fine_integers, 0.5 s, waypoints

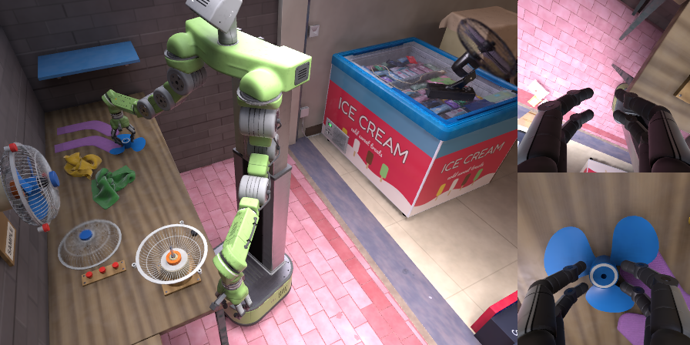R 201 -746 46, 0 0 -100, 92 -39 0, 49, tips 18 -33 147, 18 33 146, -18 33 146, -18 -33 147. L 410 421 126, 0 0 -100, 13 -99 0, 30, tips 18 23 147, 18 -23 147, -18 -23 146, -18 23 147. Base. Camera 717 860 1196, -51 -53 -68, -72 69 0
20076,-74606,4643,-26135,-17394,45,4919,1829,-3261,14696,1842,3257,14626,-1842,3278,14643,-1842,-3275,14678,40970,42142,12563,31318,2048,-43,2987,1842,2300,14661,1842,-2287,14667,-1842,-2271,14620,-1842,2288,14684,0,0,0

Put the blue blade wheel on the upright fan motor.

20000,-74592,3795,-26190,-17411,77,4143,1829,-2611,14696,1842,2757,14626,-1842,2728,14643,-1842,-2675,14678,40949,42166,12558,31316,2050,-41,3018,1842,2318,14696,1842,-2322,14676,-1842,-2302,14668,-1842,2309,14712,-9,-1,-2
